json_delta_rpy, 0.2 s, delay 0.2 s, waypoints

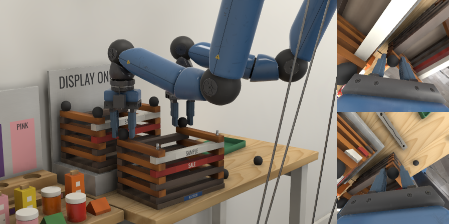R 454 29 977, 0 0 -100, -49 -87 0, 38. L 476 253 977, 0 0 -100, -84 -54 0, 38. Base. Camera -595 1233 1323, 66 -72 -19, -74 -68 -1

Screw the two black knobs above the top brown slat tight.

{"right": {"position": {"x": 0.1, "y": -0.3, "z": -0.3}, "rotation": {"roll": 0.0, "pitch": 0.1, "yaw": 44.8}, "grip": 0.00}, "left": {"position": {"x": -0.2, "y": -0.7, "z": 0.9}, "rotation": {"roll": 0.1, "pitch": 0.2, "yaw": 45.0}, "grip": 0.00}, "base": {"forward": 0.4, "left": 0.3, "turn_left": 0.0}}
